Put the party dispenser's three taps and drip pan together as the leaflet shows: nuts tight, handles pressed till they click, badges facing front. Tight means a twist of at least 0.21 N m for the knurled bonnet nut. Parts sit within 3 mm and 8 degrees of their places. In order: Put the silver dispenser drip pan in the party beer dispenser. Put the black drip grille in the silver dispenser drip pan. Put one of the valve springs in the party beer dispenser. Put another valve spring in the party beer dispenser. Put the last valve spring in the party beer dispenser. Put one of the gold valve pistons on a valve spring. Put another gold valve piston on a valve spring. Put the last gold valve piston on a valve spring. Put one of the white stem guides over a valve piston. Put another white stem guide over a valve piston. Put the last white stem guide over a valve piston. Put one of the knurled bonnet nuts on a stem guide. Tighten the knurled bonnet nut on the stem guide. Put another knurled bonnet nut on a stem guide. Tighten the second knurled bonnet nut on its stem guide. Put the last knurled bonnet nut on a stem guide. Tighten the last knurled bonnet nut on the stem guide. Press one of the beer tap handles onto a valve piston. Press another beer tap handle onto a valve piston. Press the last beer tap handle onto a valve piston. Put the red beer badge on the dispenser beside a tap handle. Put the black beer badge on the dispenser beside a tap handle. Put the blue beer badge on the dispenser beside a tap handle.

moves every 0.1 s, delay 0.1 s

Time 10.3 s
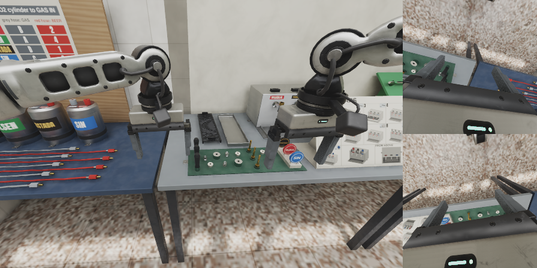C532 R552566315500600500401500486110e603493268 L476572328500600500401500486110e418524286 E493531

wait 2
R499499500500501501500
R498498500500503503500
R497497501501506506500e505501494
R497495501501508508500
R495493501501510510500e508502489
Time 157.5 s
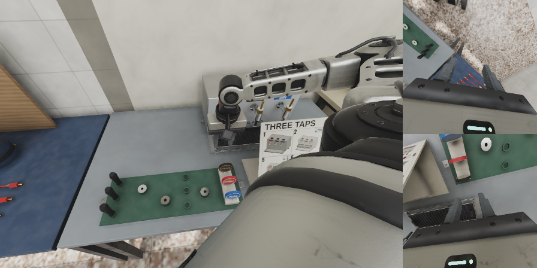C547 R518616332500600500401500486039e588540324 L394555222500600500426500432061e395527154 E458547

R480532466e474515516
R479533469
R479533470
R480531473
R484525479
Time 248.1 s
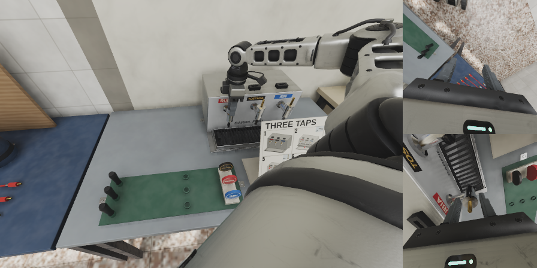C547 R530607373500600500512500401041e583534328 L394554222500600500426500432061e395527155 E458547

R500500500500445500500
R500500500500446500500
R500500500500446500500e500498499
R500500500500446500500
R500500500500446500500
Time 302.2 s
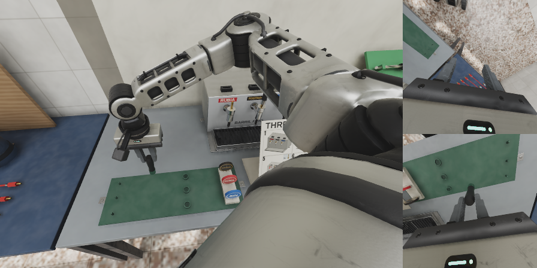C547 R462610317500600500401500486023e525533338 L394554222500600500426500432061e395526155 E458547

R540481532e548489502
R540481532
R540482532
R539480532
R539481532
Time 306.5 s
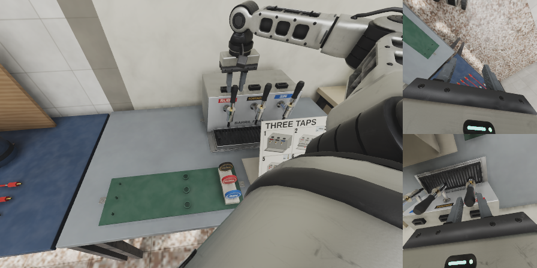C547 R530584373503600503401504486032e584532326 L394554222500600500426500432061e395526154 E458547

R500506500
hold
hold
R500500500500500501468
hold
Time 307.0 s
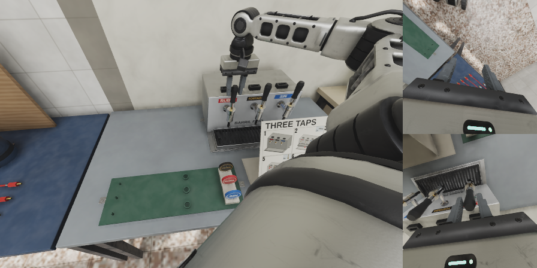C547 R530587373500600500401501486032e585532326 L394554222500600500426500432061e395526154 E458547

hold
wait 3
R500503500
R500507500
R500510500
R501512500
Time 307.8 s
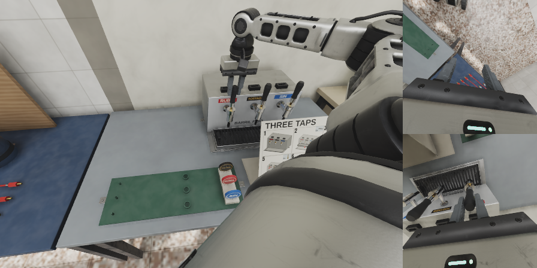C547 R529587373500600501401500486023e585532327 L394554222500600501426500432061e395526155 E458547

R501513500
R502511500
R502508500
R502503500
R502499500
R501495500499500499500
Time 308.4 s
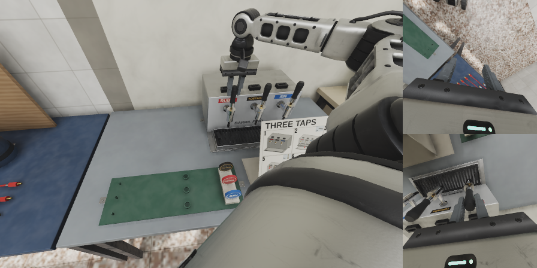C547 R529588373499600501401499486023e585532326 L394554222500600500426500432061e395526155 E458547

hold
R500496500
hold
hold
R500499500
R500501500
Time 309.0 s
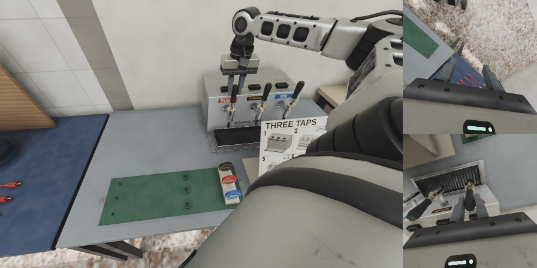C547 R530587373500600500401500486023e585532326 L394554222500600500426500432061e395526154 E458547

hold
R500502500500500500517
hold
hold
hold
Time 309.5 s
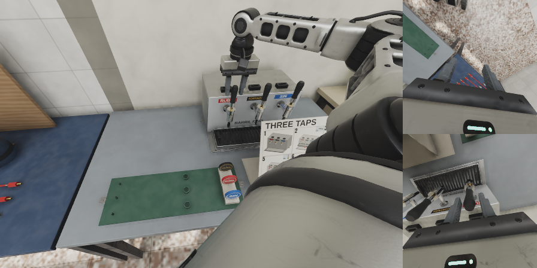C547 R529588373500600500401500486040e585532326 L394554222500600500426500432061e395526155 E458547

R500500498
R502500488
R503500476
R502505469499497499500
R501510467498494497500
R501512472497489496500
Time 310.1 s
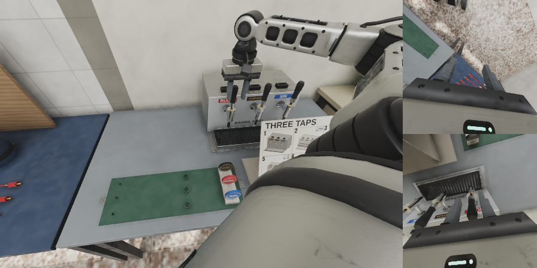C547 R530588364500600500401500484040e589534323 L394554222500600500426500432061e395526155 E458547

R500512479496485495497
R499513482495483494500
R499514482495483494500
R499515481495483494500
R499516482495483494500
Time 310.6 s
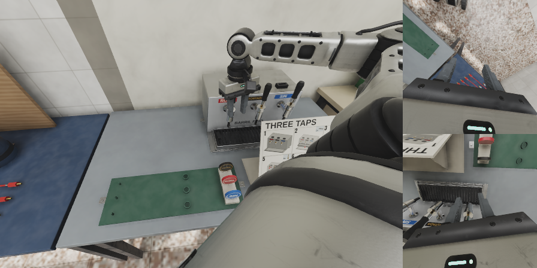C547 R531595352511599494409508458037e589535323 L394554222500600500426500432061e395526154 E458547

R499516482495483494500e490496508 Le501500500
R498516482495483494500
R498515482495484495500
R499516482495484494497
R499515482496483494500
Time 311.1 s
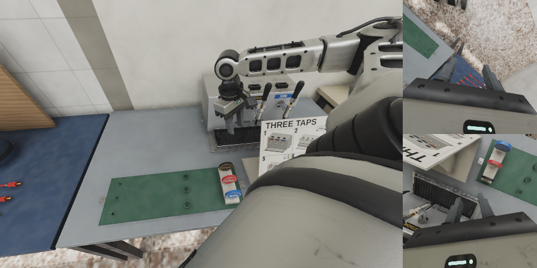C547 R530604342525597491428512431037e584533327 L394554222500600500426500432061e395526155 E458547

R499515483496483494500
R498515483495483495500
R498515483495483495500
R498515482495483494500
R498515483495484494497
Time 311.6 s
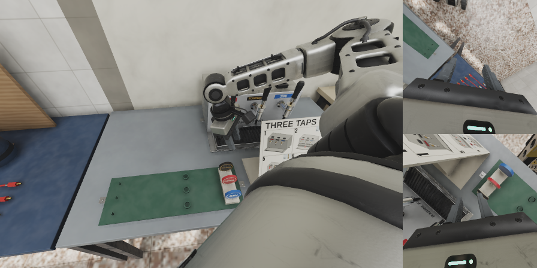C547 R530612332538592494456512411034e576534332 L394554222500600500426500432061e395526154 E458547

R498515483495484494500
R499515483496483495500
R499515483496483495500
R498515484495484495500
R498515484495484494500
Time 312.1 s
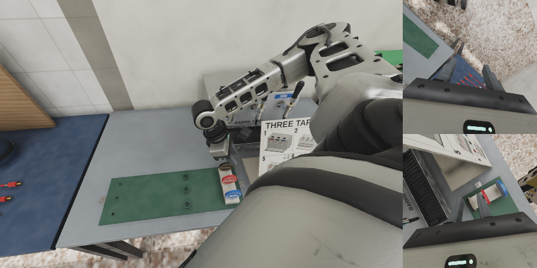C547 R529620323549587500487507401031e563537337 L394554222500600500426500432061e395526155 E458547

R498514485496484495500e477515504
R498511488497487496500e483515502
R499508491498492497500e486510501
R499504496498496499500
R500501499
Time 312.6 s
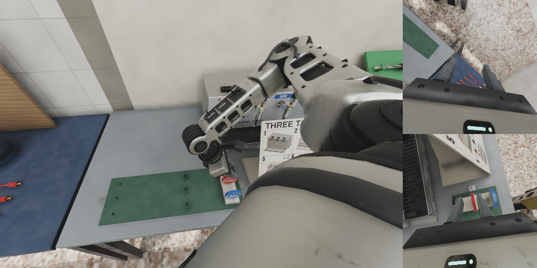C547 R528627316556583508513501401031e552544339 L394554222500600500426500432061e395526154 E458547

R500500500500500500500
R500500500
hold
R500502500
R500509499
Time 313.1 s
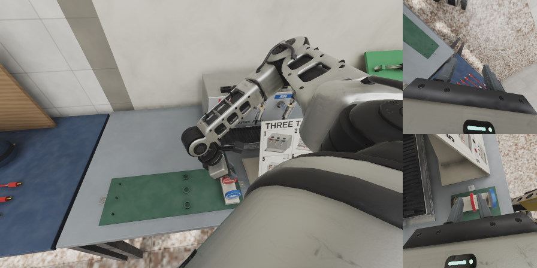C547 R528628315556582508514500401031e552544339 L394554222500600500426500432061e395526154 E458547

R500517498
R500522499
R500524500
R500522500
R500519499
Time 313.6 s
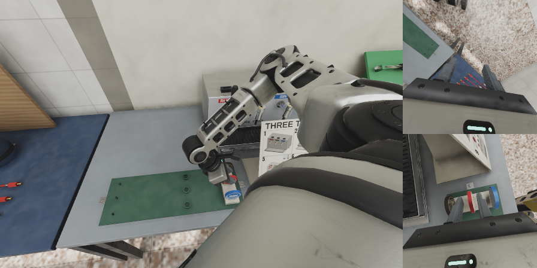C547 R528637315556582508514500401031e548549338 L394554222500600500426500432061e395526154 E458547

R500511500
hold
hold
R500500500500500500469
R500500500
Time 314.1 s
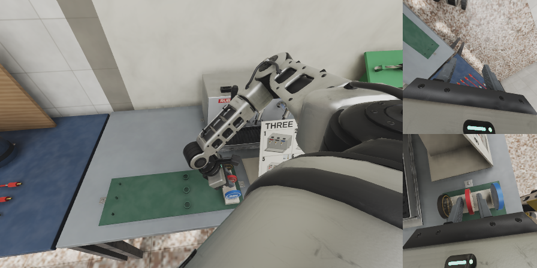C547 R528642315556582508514500401031e547552338 L394554222500600500426500432061e395526154 E458547

hold
hold
hold
hold
R500488500
R500474501
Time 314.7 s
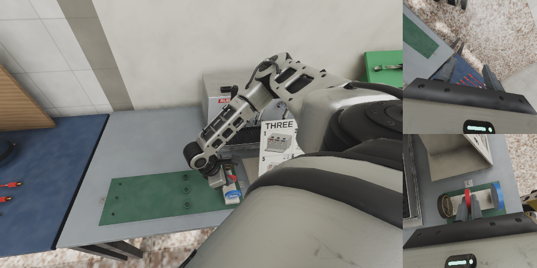C547 R528642315556582508514500401007e547552338 L394554222500600500426500432061e395526154 E458547

R498462506
R497456513
R495457524
R492462535
R490467543
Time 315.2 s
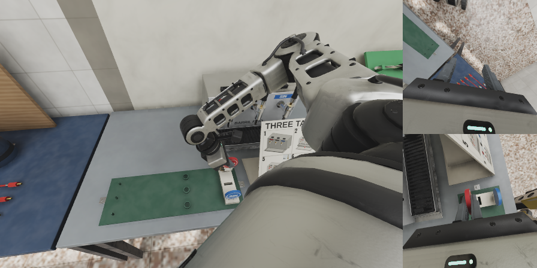C547 R526621323556583508514500401007e555542339 L394554222500600500426500432061e395526154 E458547

R490471545
R490472545
R490472545
R489472546
R489472546e491486501
